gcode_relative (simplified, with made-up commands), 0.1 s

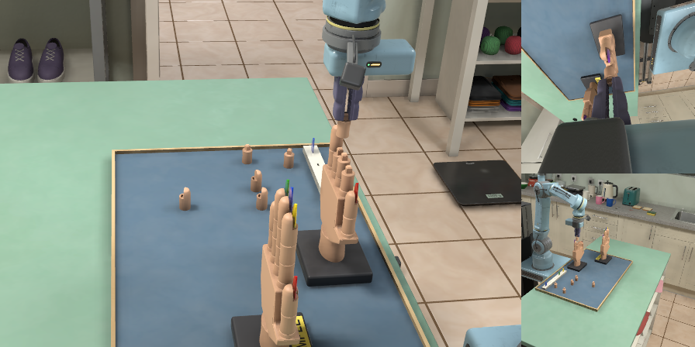R 412 -111 240, 0 1 -100, -100 0 0, 6. Camera 676 782 688, -15 -85 -51, -99 15 5

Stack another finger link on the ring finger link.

G91 G1 X-0.6 Y-0.8 Z-4.0 A0.0 B0.0 C0.0 S0.0
